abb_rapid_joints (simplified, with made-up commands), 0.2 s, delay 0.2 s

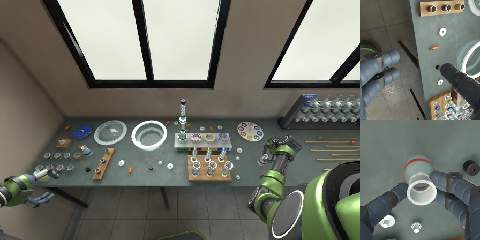R joints 50 20 74 23 -64 140, 462 -628 848, -5 2 -100, -96 26 5, 22, tips 0 -20 145, 12 20 147, -12 18 146. L joints 58 3 135 67 -105 137, 389 426 1110, 37 -17 -91, 83 -38 40, 48, tips 0 33 146, 12 -32 147, -12 -32 147. Torso joints 687. Base. Camera 111 -16 1691, 66 -12 -74, -18 -98 0
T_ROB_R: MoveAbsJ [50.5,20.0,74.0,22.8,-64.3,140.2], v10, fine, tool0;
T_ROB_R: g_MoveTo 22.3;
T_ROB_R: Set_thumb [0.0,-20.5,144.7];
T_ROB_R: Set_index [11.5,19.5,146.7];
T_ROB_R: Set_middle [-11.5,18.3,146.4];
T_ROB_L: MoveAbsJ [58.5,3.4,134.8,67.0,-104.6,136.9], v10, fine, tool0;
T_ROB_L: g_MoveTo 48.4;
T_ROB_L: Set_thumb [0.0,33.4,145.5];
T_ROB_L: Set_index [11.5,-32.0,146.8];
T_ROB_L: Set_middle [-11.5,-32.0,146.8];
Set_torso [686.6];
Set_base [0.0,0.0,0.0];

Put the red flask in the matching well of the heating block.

T_ROB_R: MoveAbsJ [43.6,20.4,83.3,22.0,-74.8,143.0], v300, fine, tool0;
T_ROB_R: g_MoveTo 7.2;
T_ROB_R: Set_thumb [0.0,-1.4,137.2];
T_ROB_R: Set_index [11.5,2.5,140.2];
T_ROB_R: Set_middle [-11.5,2.3,141.0];
T_ROB_L: MoveAbsJ [58.4,3.4,134.7,67.0,-104.6,136.8], v10, fine, tool0;
T_ROB_L: g_MoveTo 48.6;
T_ROB_L: Set_thumb [0.0,33.4,145.1];
T_ROB_L: Set_index [11.5,-31.9,146.5];
T_ROB_L: Set_middle [-11.5,-31.9,146.5];
